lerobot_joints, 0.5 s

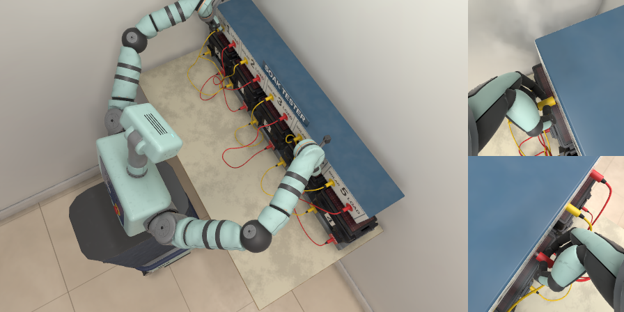R joints 136 68 -102 75 -103 100 -82, 662 -249 237, 31 56 -77, 6 -82 -57, 1, tips 15 29 89, 16 48 90, 6 37 53. L joints 138 78 -115 60 -101 98 -94, 665 439 238, 46 -46 -76, 12 -82 57, 0, tips 13 -31 88, 15 -49 91, 6 -38 53. Torso joints 110. Base. Camera 207 -456 1265, 20 32 -93, 87 -49 2
{"right_j1.pos": 136.5, "right_j2.pos": 68.3, "right_j3.pos": -102.4, "right_j4.pos": 74.6, "right_j5.pos": -102.7, "right_j6.pos": 100.4, "right_j7.pos": -81.7, "right_grip.pos": 1, "right_thumb_x.pos": 14.9, "right_thumb_y.pos": 29.4, "right_thumb_z.pos": 89.0, "right_index_x.pos": 15.5, "right_index_y.pos": 48.0, "right_index_z.pos": 90.5, "right_middle_x.pos": 5.7, "right_middle_y.pos": 37.5, "right_middle_z.pos": 52.7, "left_j1.pos": 138.0, "left_j2.pos": 77.9, "left_j3.pos": -114.6, "left_j4.pos": 60.0, "left_j5.pos": -100.8, "left_j6.pos": 98.1, "left_j7.pos": -93.5, "left_grip.pos": 0, "left_thumb_x.pos": 12.5, "left_thumb_y.pos": -30.6, "left_thumb_z.pos": 88.4, "left_index_x.pos": 15.3, "left_index_y.pos": -48.9, "left_index_z.pos": 90.8, "left_middle_x.pos": 5.7, "left_middle_y.pos": -38.0, "left_middle_z.pos": 52.5, "t1.pos": 110.3, "forward.pos": 0.0, "left.pos": 0.0, "turn_left.pos": 0.0}

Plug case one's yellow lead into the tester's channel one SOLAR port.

{"right_j1.pos": 136.3, "right_j2.pos": 68.0, "right_j3.pos": -102.4, "right_j4.pos": 74.1, "right_j5.pos": -102.6, "right_j6.pos": 100.4, "right_j7.pos": -82.0, "right_grip.pos": 0, "right_thumb_x.pos": 19.4, "right_thumb_y.pos": 49.4, "right_thumb_z.pos": 78.6, "right_index_x.pos": 20.5, "right_index_y.pos": 28.0, "right_index_z.pos": 73.6, "right_middle_x.pos": 5.8, "right_middle_y.pos": 37.5, "right_middle_z.pos": 52.6, "left_j1.pos": 137.1, "left_j2.pos": 76.7, "left_j3.pos": -114.4, "left_j4.pos": 57.5, "left_j5.pos": -100.1, "left_j6.pos": 98.0, "left_j7.pos": -95.1, "left_grip.pos": 0, "left_thumb_x.pos": 17.7, "left_thumb_y.pos": -49.8, "left_thumb_z.pos": 75.0, "left_index_x.pos": 20.5, "left_index_y.pos": -27.9, "left_index_z.pos": 74.6, "left_middle_x.pos": 5.7, "left_middle_y.pos": -37.9, "left_middle_z.pos": 52.6, "t1.pos": 110.3, "forward.pos": 0.1, "left.pos": 0.0, "turn_left.pos": 0.0}
